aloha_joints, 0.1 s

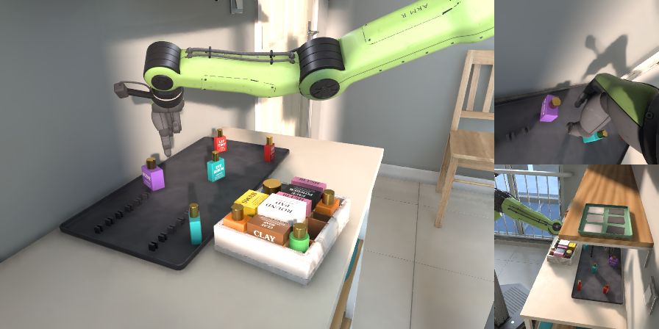R joints 38 51 48 -92 79, 425 -699 892, -3 -1 -100, -40 -91 2, 21, tips 15 22 124, 15 72 126, 6 43 74, -10 40 66. Torso joints 682. Base. Camera 748 18 1189, -56 -72 -41, -79 61 -1
[0.662, 0.884, 0.841, -1.610, 1.376, 0.21, 0.015, 0.022, 0.124, 0.015, 0.072, 0.126, 0.006, 0.043, 0.074, -0.010, 0.040, 0.066, 0.682, 0.000, 0.000, 0.000]

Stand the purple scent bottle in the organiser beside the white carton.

[0.659, 0.886, 0.845, -1.612, 1.377, 0.22, 0.015, 0.022, 0.124, 0.015, 0.072, 0.126, 0.006, 0.044, 0.074, -0.010, 0.040, 0.066, 0.682, 0.041, -0.001, -0.042]
